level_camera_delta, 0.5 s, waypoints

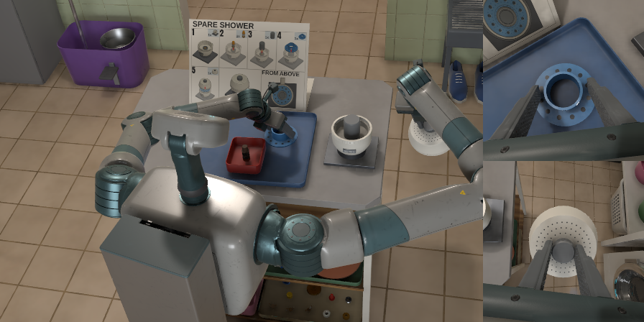R 385 1296 1420, 29 88 38, 92 -15 -35, 37. L -33 1506 1677, 31 85 43, 82 0 -58, 78. Base. Camera 1537, -8 70 71, 99 11 0

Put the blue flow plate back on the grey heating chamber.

R500500500500500500490 L499502500500500500500 B500500500
